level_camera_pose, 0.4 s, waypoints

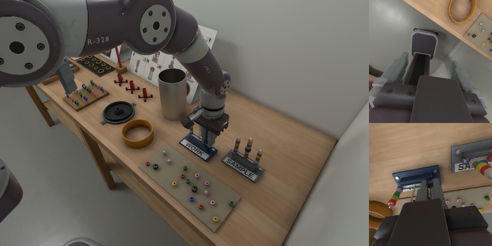R 71 533 463, 0 100 -1, 75 0 -67, 13. L -321 299 449, 0 100 0, 93 0 -37, 94. Base. Camera 592, -1 70 71, 100 1 0
R518633366500600499575500433013 L420575362500600500593500463094 B500500500

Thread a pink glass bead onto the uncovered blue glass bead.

R518635366500600500575500433028
